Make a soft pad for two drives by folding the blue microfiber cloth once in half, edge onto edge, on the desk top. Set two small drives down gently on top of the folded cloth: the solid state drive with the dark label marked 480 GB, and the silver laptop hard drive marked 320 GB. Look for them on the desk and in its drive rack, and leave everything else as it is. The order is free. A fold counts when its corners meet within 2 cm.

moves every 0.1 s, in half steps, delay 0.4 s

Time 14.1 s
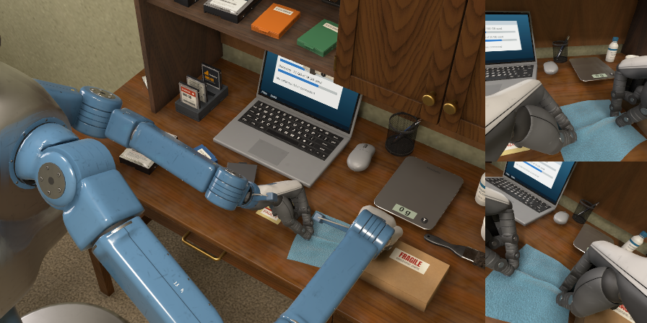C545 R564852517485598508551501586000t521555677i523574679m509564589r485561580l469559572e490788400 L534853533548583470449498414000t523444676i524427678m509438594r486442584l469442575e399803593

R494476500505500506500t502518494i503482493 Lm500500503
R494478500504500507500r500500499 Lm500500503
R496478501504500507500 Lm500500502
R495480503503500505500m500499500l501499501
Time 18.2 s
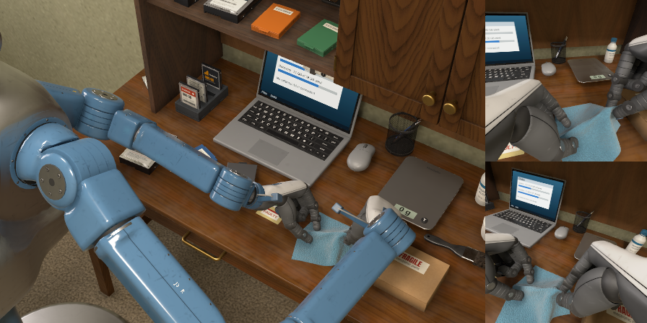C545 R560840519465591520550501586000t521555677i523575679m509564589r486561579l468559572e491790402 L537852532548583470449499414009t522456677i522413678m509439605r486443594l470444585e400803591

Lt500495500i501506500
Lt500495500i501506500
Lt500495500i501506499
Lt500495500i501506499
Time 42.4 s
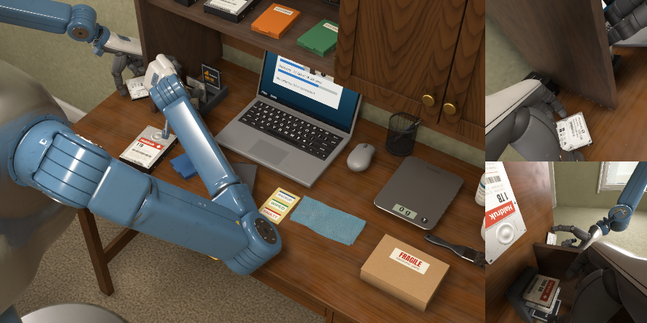C545 R453825644547557567418500558058t521512677i522621678m509562605r486557594l470555585e498818496 L412853678504599487411498455052t521484677i521383678m509438605r486443593l469444584e279754659

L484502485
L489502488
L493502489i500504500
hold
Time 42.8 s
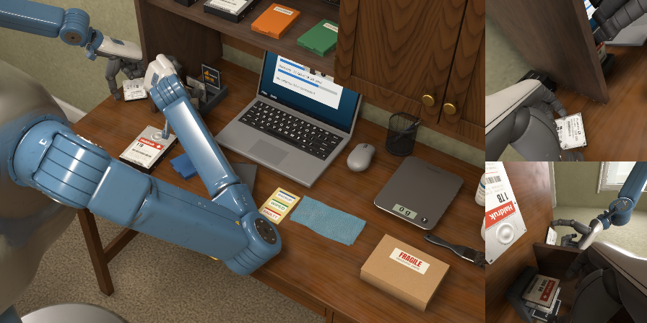C545 R453825644547557567418500558058t521512677i522621678m509562605r486557594l470555585e498818496 L408853674505599487411498455052t521484677i521382678m509438605r486443593l469444584e274754657

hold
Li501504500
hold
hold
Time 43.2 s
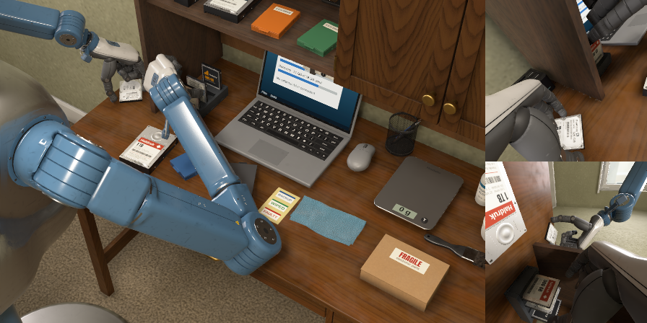C545 R453825644547557567418500558058t521512677i522621678m509562605r486557594l470555585e498818496 L406853672505599487411499455052t521483677i521382678m509438605r486443593l469444584e271754656

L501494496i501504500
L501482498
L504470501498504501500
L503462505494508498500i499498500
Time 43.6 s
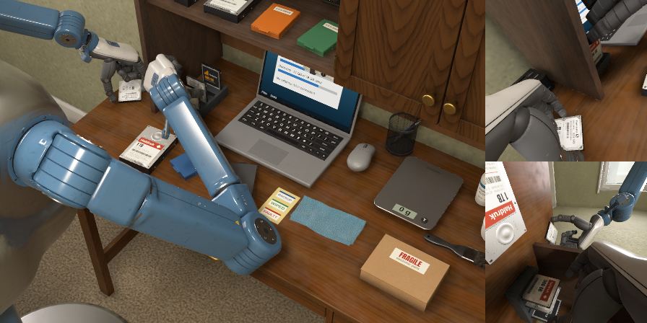C545 R453825644547557567418500558058t521512677i522621678m509562605r486557594l470555585e498818496 L406853672505599487411498455052t521483677i521383678m509438605r486443593l469444584e271754656

L502472509487514496500i499497500
L500488515480520496500e512508503
L499498518476524495500e520526504
L499500518475526493500
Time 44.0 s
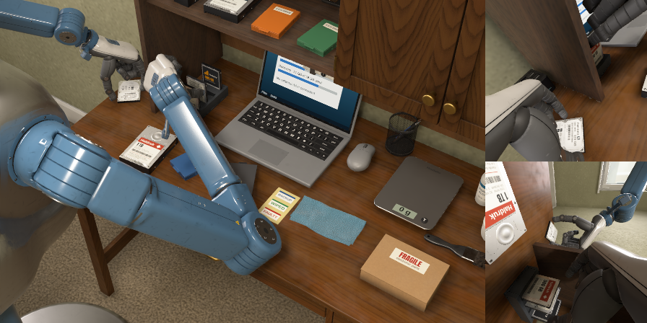C545 R453825644547557567418500558058t521512677i522621678m509562605r486557594l470555585e498818496 L405851672504599486410498456050t521483677i522387678m509438605r486443593l469444584e271753656

L499498518478526491500
L502498515478524491500
L503498511481522492500
L500500508483518495500
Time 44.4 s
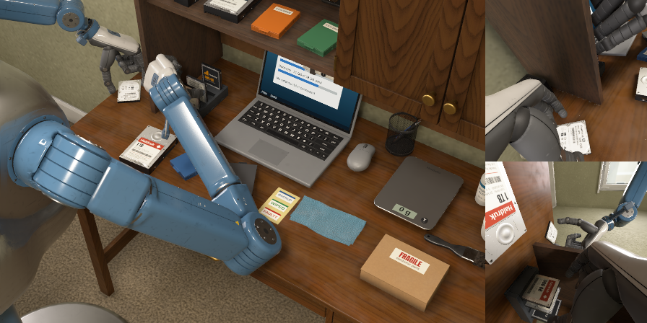C545 R453825644547557567418500558058t521512677i522621678m509562605r486557594l470555585e498819496 L406847674504597474405495468051t521483677i521384678m509438605r486443593l469444584e272753656

L501498504488512497500
L499498502
hold
hold
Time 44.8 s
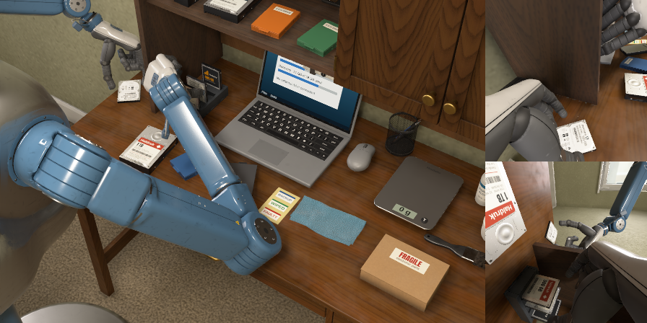C545 R453824644547557567418500558058t521512677i522621678m509562605r486557594l470555585e498819496 L406847677504591459401498485051t521483677i521384678m509438605r486443593l469444584e277760657

hold
R509504513 L501500498
R518510530 L501502498
R528514546 L501504498500502500500
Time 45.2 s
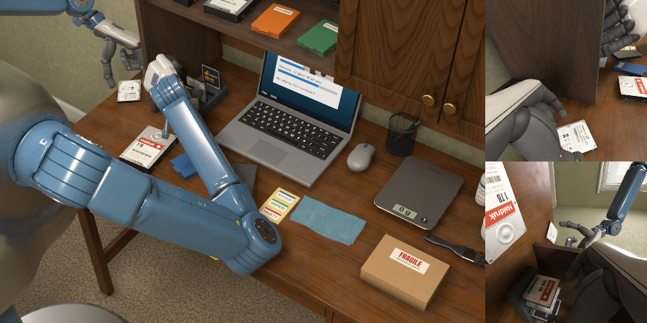C545 R453825644547557567418500558058t521512677i522621678m509562605r486557594l470555585e498819496 L406847677503589454400499491051t521483677i521384678m509438605r486443593l469444584e280762657

R531516551 L499504498
R532516553502498501500 L499504496
R530518553 L499504496
R530516553 L501502496
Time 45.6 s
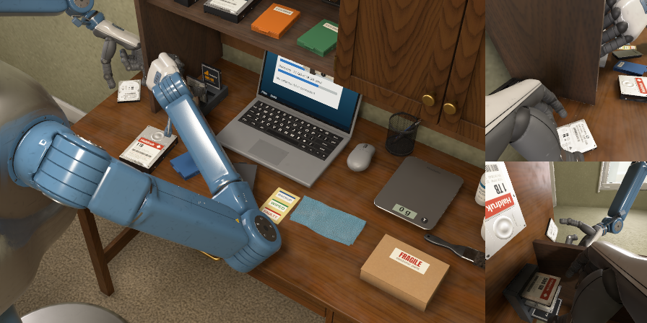C545 R455826648548557567419500558058t521512677i522621678m509562605r486557594l470555585e498818498 L405848677503589455400499491051t521483677i521384678m509438605r486443593l469444584e280762657

R529516550 L501502498502502501500
R529516544 L501502498
R525516537 L499502498
R521514529 L499502496
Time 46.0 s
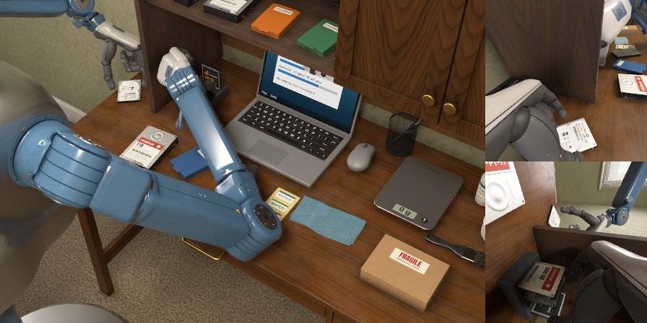C545 R461830660547557567418500558058t521512677i522621678m509562605r486557594l470555585e498816504 L405849677503589454400499492051t521483677i521384678m509438605r486443593l469444584e280763657

R517510522
R514508517 L501500496
R511508512 L501500498
R507504506
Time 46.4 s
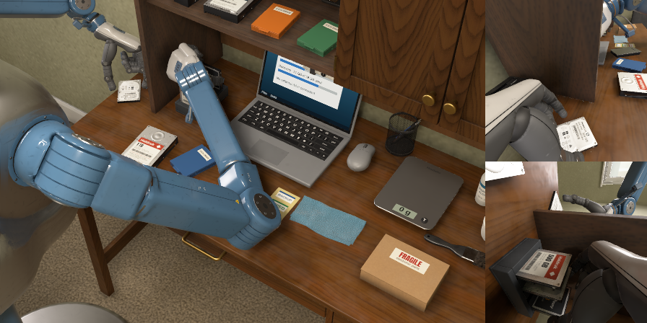C545 R466834669547557567418500558058t521512677i522621678m509562605r486557594l470555585e498814510 L405850677502589455400499493051t521483677i521384678m509438605r486443593l469444584e281764657

hold
hold
hold
hold
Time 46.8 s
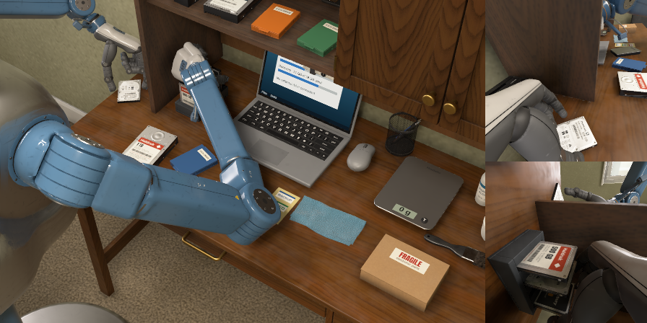C545 R469836673547557567418500558058t521512677i522621678m509562605r486557594l470555585e498813513 L405851677502589455400499493051t521483677i521384678m509438605r486443593l469444584e281764657

R501498498 L501500496
L501504496499502498500
L499508496
L499510498
L501510498
L501510496
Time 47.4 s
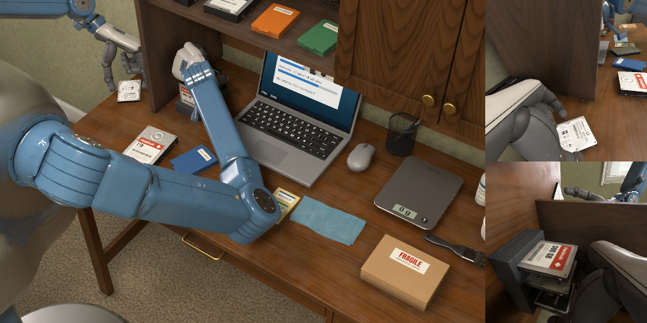C545 R469836673547557567418500557058t521512677i522621678m509562605r486557594l470555585e498812513 L405851677502589455400499493051t521483677i521384678m509438605r486443593l469444584e281764657

L501496496
L499496496
hold
hold
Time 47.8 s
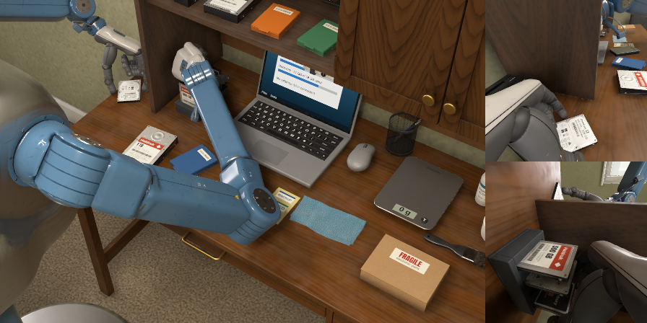C545 R469836673547557567418500557058t521512677i522621678m509562605r486557594l470555585e498812513 L405853677503589454400500493051t522484677i521384678m509438605r486443593l469444584e281766657

hold
hold
Rt500504500i500499500 L501494496t499499500i500501500
Rt500507500i500495500 Lt500495500i500505500
Rt500507500 L501492498
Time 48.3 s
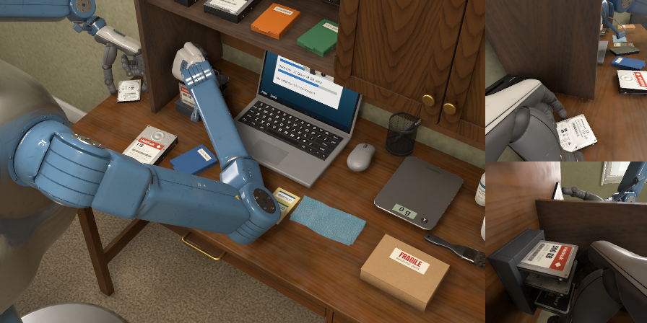C545 R469836673547557567418500557058t521512677i522621678m509562605r486557594l470555585e498813513 L405853677503589454400500494051t522483677i521384678m509438605r486443593l469444584e281766657

Rt500505500i500495500 Lt500495500i500505500
Rt500504500i500495500 L501496498t500496500i500505500
Rt500499500i500495500 Lt500496500i500505500
Ri500495500 Lt500496500i500505500
Ri500495500 Lt500500499i500501500
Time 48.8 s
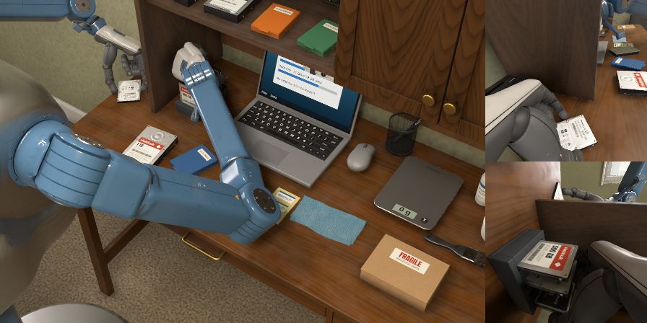C545 R469836673547557567418500557049t521518677i522616678m509562605r486557594l470555585e498812513 L405852677503589454400500494045t522479677i521388678m509438605r486443593l469444584e281766657

Ri500495500 Lt500494499i501506499m500500498r500500499l501500499
Ri500495500 Lm500500497r500500497l501500498
Ri500495500 Lt500493499i501507499m500500496l501500497
Rt500511499i500492499m500500498r500500498l500500499 Lr500500497
